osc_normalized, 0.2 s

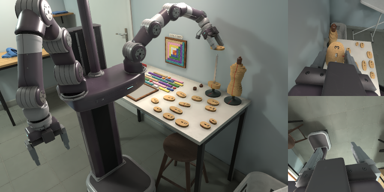R 307 -400 1006, 0 0 -100, 0 -100 0, 94. L 260 707 1113, 70 -7 -71, -11 -99 -1, 58. Base. Camera 941 -494 1514, -67 56 -49, 66 75 -6

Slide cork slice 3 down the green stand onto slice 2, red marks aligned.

[0.000, 0.000, 0.000, 0.000, 0.000, 0.000, -1.00, -0.013, 0.050, 0.006, -0.007, 0.029, 0.014, -0.02, 0.000, 0.000, 0.000]
